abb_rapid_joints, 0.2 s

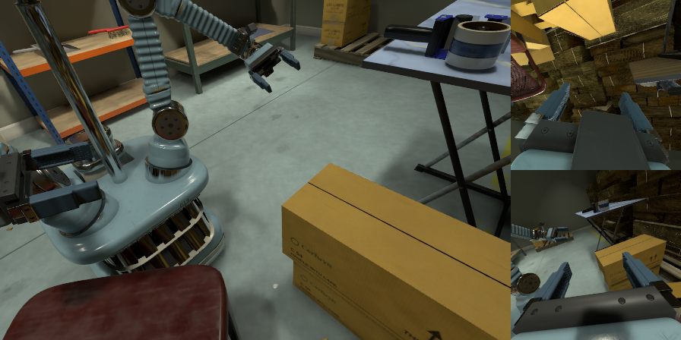R joints 10 -6 0 118 67 73 70, 427 -129 744, 28 95 -14, 96 -29 -6, 94. L joints 58 -22 -6 131 78 70 31, 358 422 688, 95 -25 -19, 31 86 40, 94. Torso joints 112. Camera 835 -176 983, -55 53 -64, 73 67 -7
T_ROB_R: MoveAbsJ [10.1,-5.8,0.3,118.1,66.9,72.8,70.5], vmax, fine, tool0;
T_ROB_R: g_MoveTo 94.0;
T_ROB_L: MoveAbsJ [58.2,-22.3,-6.0,131.2,77.9,69.9,30.7], vmax, fine, tool0;
T_ROB_L: g_MoveTo 94.0;
Set_torso [111.6];

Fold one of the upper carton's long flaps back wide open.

T_ROB_R: MoveAbsJ [6.5,-3.2,5.4,118.6,63.4,60.5,72.6], vmax, fine, tool0;
T_ROB_L: MoveAbsJ [56.2,-18.3,-3.5,132.2,79.6,65.0,20.7], vmax, fine, tool0;
